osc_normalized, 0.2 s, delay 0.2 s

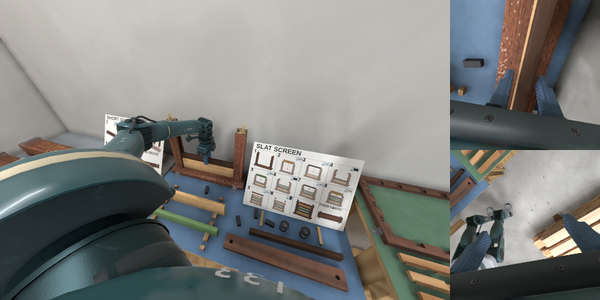R 349 -443 544, 0 0 -100, 0 -100 0, 110. L 481 528 113, 0 0 -100, 92 40 0, 34. Base. Head 42 38. Camera 94 58 647, 59 53 -61, 67 -75 0

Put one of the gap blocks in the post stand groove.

[0.000, 0.000, 0.000, 0.000, 0.000, 0.000, -1.00, -0.013, -0.004, 0.142, 0.000, 0.000, 0.000, 0.38, 0.000, 0.000, 0.000, 0.000, 0.000]
